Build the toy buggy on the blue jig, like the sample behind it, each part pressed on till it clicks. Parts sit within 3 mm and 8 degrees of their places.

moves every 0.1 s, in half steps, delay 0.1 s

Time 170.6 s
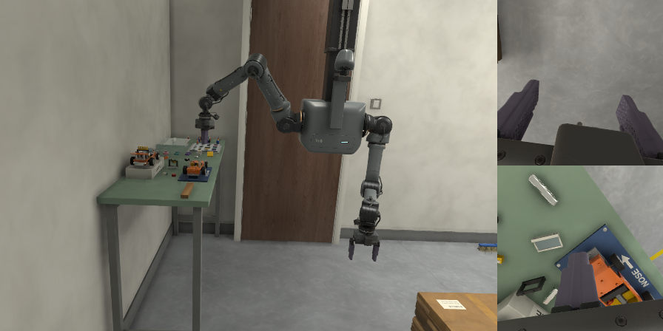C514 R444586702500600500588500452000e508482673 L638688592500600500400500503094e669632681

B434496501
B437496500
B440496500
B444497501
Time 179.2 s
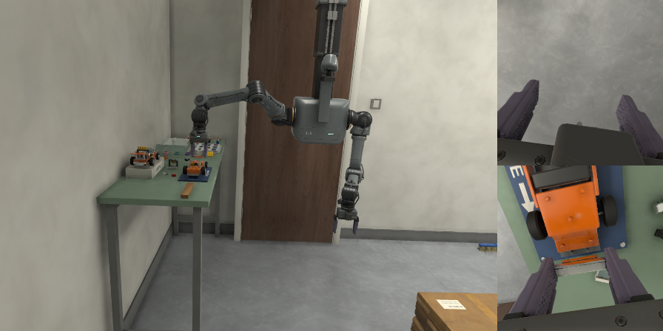C514 R439605683500600501400500498056e510515690 L636688651500600500400500503094e668632736

R500520500
R500506500
hold
hold
R500502500498500500500
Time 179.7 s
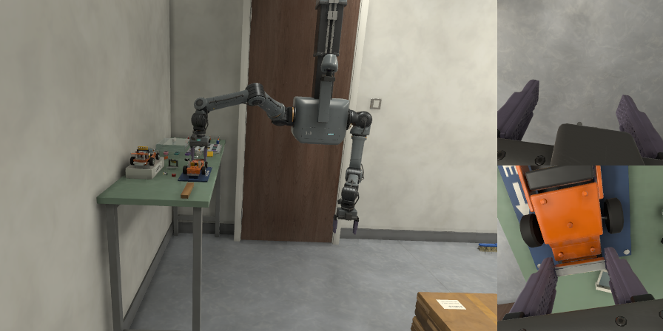C514 R439607683500600501400500498056e510516689 L636688651500600500400500503094e668632736

R500506498
R500508498
R500508500
R500508500
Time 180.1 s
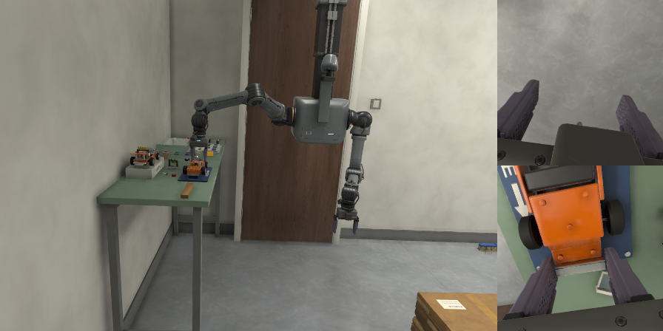C514 R439609683500600500400500498056e510517689 L636688651500600500400500503094e668632736

R500510500
hold
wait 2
R502510502
R502518504
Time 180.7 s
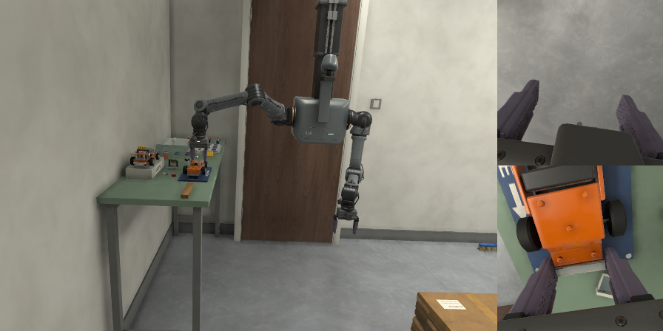C514 R439610683500600500400500498056e510518689 L636688651500600500400500503094e668632736

R502522504
R504526506502500498500
R504528506
R504530506
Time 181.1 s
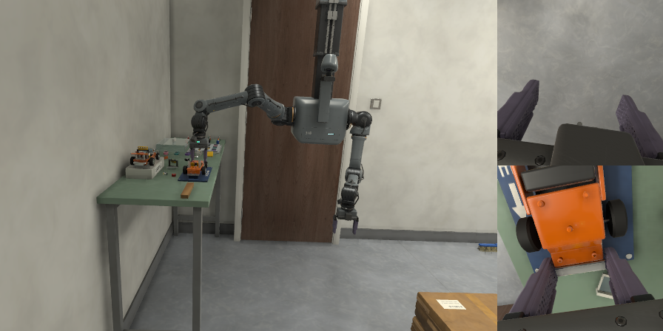C514 R439610683501600500400501498056e510518689 L636688651500600500400500503094e668632736

hold
hold
R502522504
R502512502500500500500
R500506502
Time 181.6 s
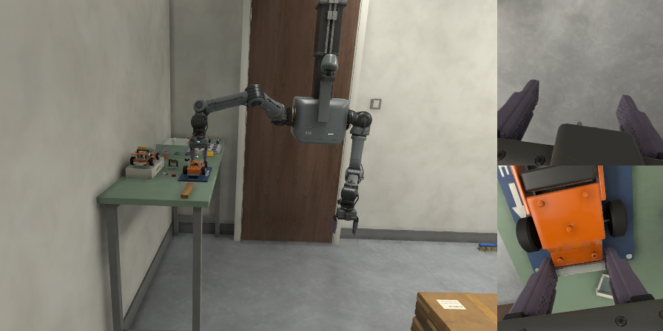C514 R439610683500600500400500498056e510518689 L636689651500600500400500503094e668633736

R500500500500500500510
R500500500500500500506
hold
hold
hold
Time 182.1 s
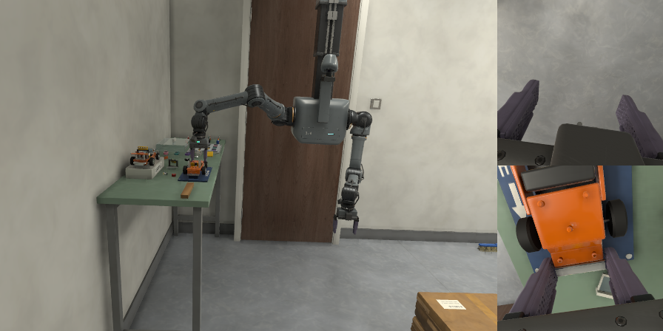C514 R439610683500600500400500498062e510518689 L636688651500600500400500503094e668632736

hold
R500496500
R500476500
R496454502500504500500
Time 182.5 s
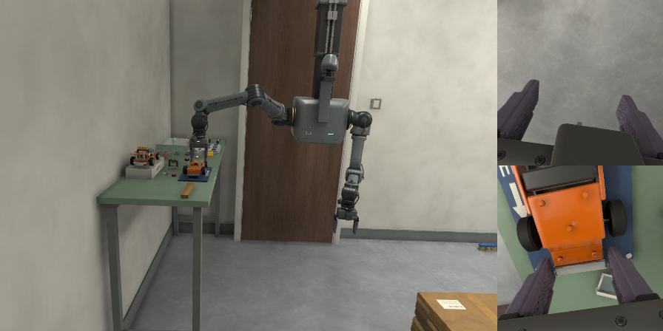C514 R439608683500600500400500497062e510517689 L636688652500600500400500503094e668632736

R483450515510516498500e481466529
R469458527520530493503e452468550
R458474536526540493500e431486559
R454490538530544493500
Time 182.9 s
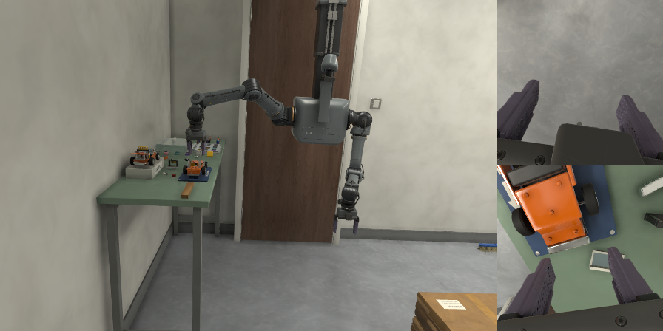C514 R433599688506599512402503518062e501511699 L636688651500600500400500503094e667633736

R458504536528540497500
R465512532524532499500
R483524523516520499500
R497534516506508500500
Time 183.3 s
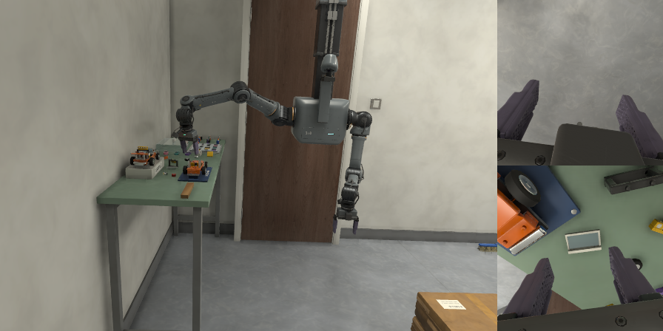C514 R426601695513595527409500542065e489517709 L636688652500600500400500503094e668633736

R500524508
R500508502500500500500
hold
hold
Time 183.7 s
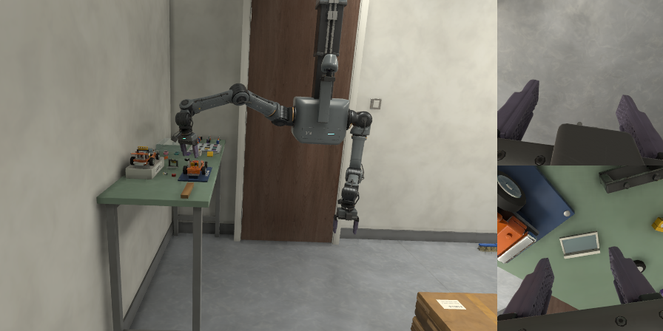C514 R426604696513595527410500543065e488518708 L636688651500600500400500503094e668632736

R502516504
R506530510
R507536514
R505538512
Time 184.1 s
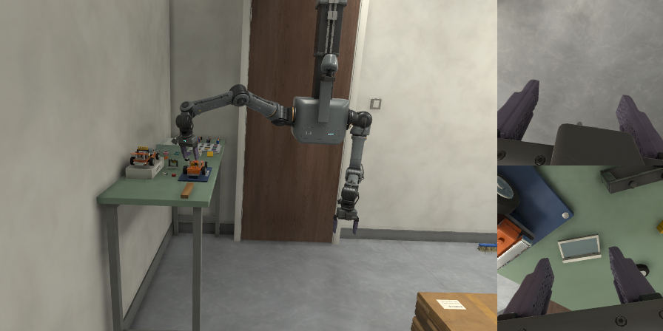C514 R427610698513595527410500543065e489521705 L636688651500600500400500503094e668632736

R504534510
R504528508
R502522506
R502516504
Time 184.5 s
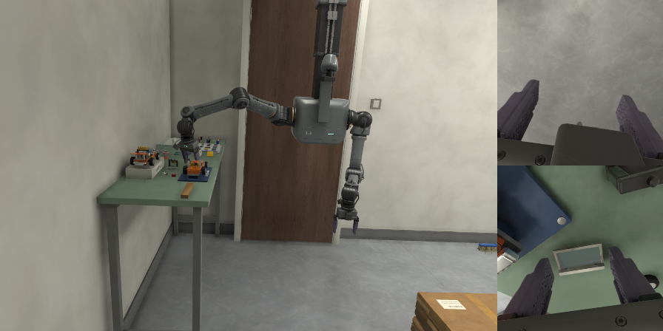C514 R427616700513595528410500543065e490524703 L636688651500600500400500503094e668632736

R502508502
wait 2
R500500500500500500460
R500500500500500500460
R500500500500500500460
hold
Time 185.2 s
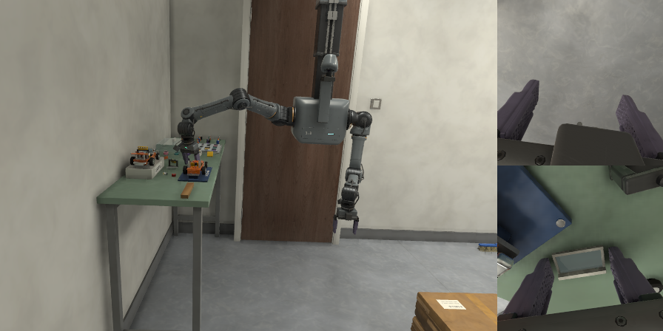C514 R428617700513595527410500543065e490524703 L636688652500600500400500503094e668633736

hold
R500500500500500500460
R500500500500500500490
R500500500500500500490
R500500500500500500490
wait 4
R500480500
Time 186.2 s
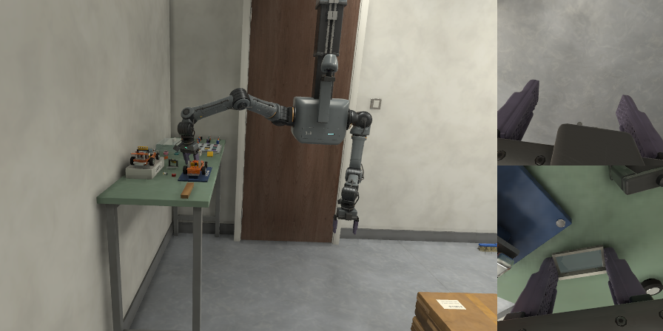C514 R428617700513595527410500543055e490524703 L636688651500600500400500503094e668633736

R500458498498500500500
R502440490488498501500
R505432482476496501500
R512442467460490500500
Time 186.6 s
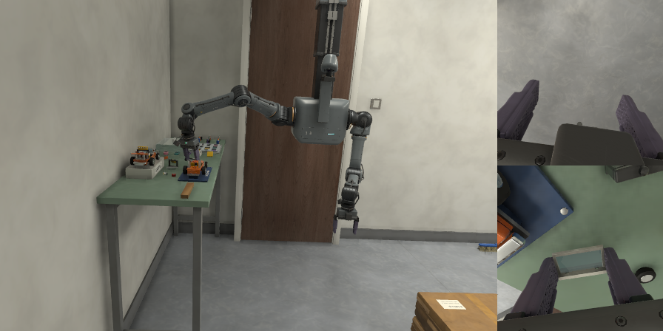C514 R428607698512597521409502542055e493515705 L636688651500600500400500503094e668632736

R516460455446486501500
R516474451438486503500
R516480449436486505500
R516482449438486509500
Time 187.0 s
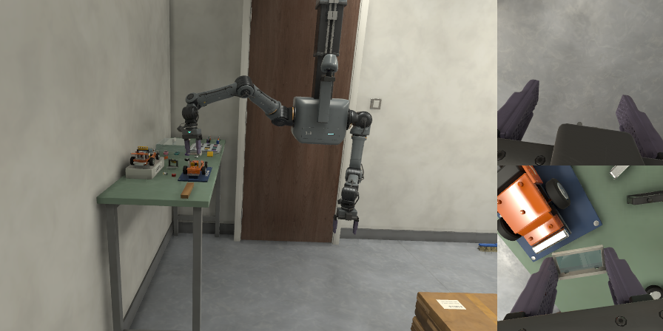C514 R431599688510598481405515529055e495505709 L636688651500600500400500503094e668633736

R516480451438488511500e490468543
R516478453436488511500e479468561
R516478453437488513500e471486559
R516478455439490515500e463498564
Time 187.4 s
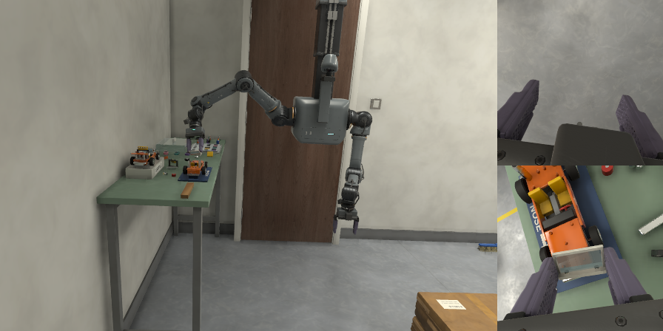C514 R434594677506578438402516511055e492500720 L636688651500600500400500503094e668632736

R516478455441492515500e455508572
R516484459443494515500e451526562
R514496465447494515500e448548549
R513516473459496512500
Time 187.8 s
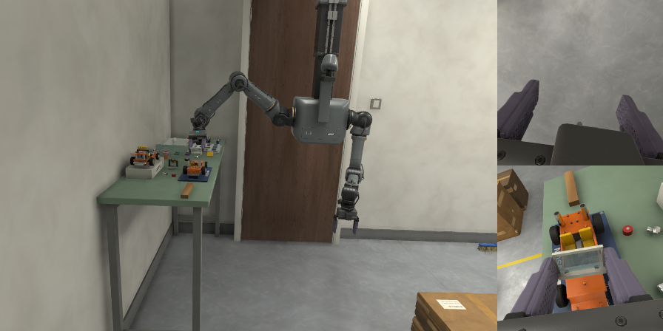C514 R438590668503545410400506500055e482505734 L636688652500600500400500503094e667632736

R509532482470498509500
R504536490484500505500
R500534498
R498522500
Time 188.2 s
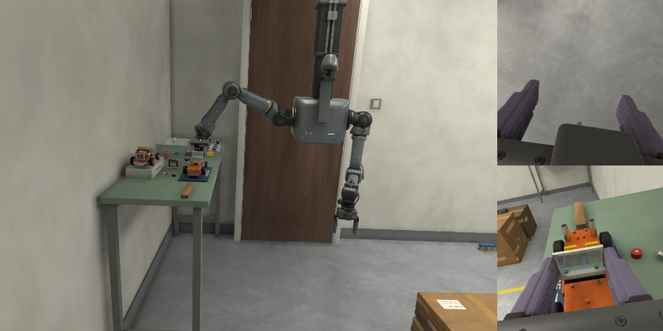C514 R439597664502527404400500498055e475516738 L636688652500600500400500503094e668633736

hold
hold
hold
R500502502500498500500
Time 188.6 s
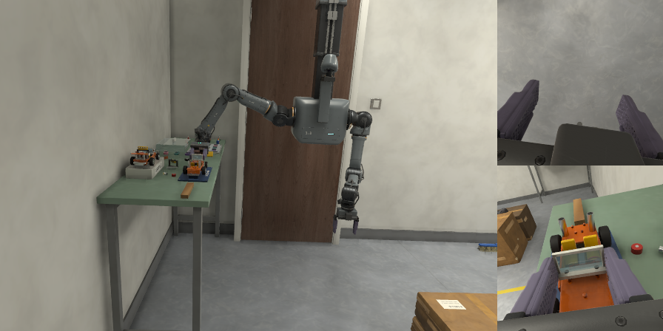C514 R439599664502527404400500498055e474517738 L636688651500600500400500503094e668633736

R500506502
R500510500
R500512500
R500512500
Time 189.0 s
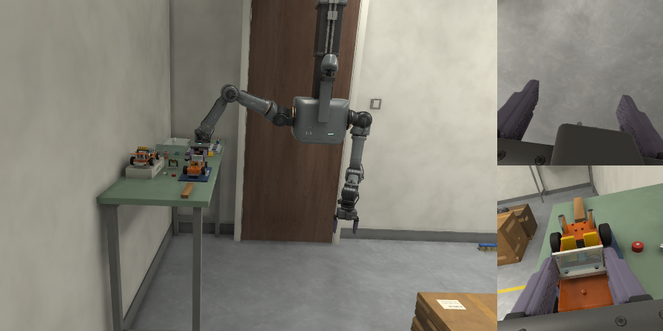C514 R439600664502527404400500498055e473519738 L636688651500600500400500503094e668633736

R500510500
R500506500
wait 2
R500512504504500500500
R500518506506500500500
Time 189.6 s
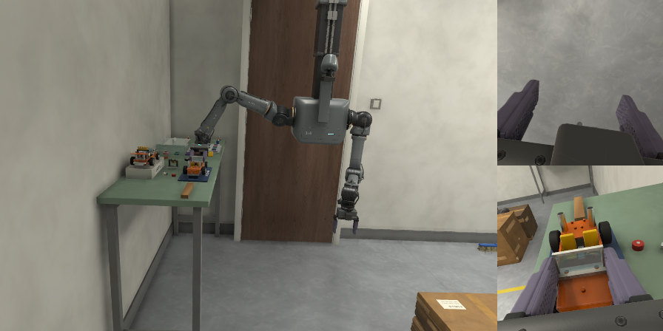C514 R439601664503526404400500497055e473520738 L636689651500600500400500503094e668632736

R500522506508502498500
R500526508510502498500
R500528508
R500528508510502500500
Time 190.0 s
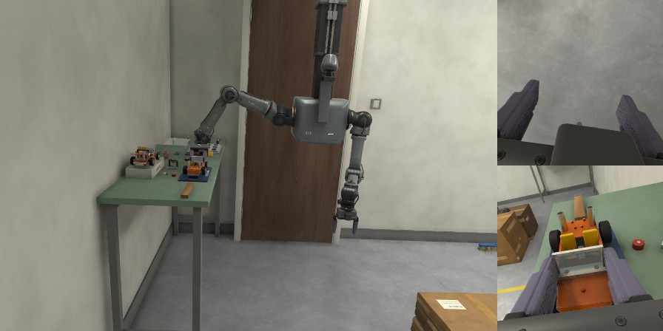C514 R439601664503527404400500497055e473520738 L636688651500600500400500503094e668632736

hold
hold
R500520506508502500500
R500512504504500500500
R500506502502500500500
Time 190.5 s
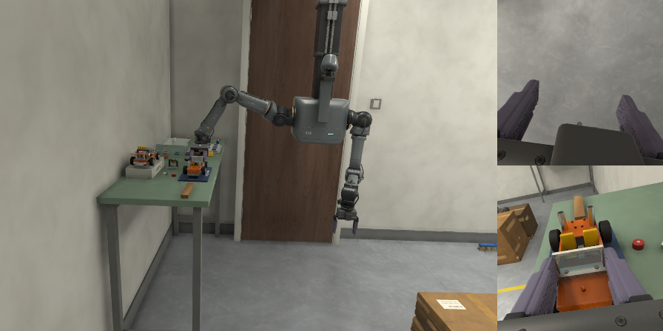C514 R439601664503527404400500497055e473520738 L636689651500600500400500503094e668633736

R500502500502500500510
R500500500500500500505
hold
hold
hold
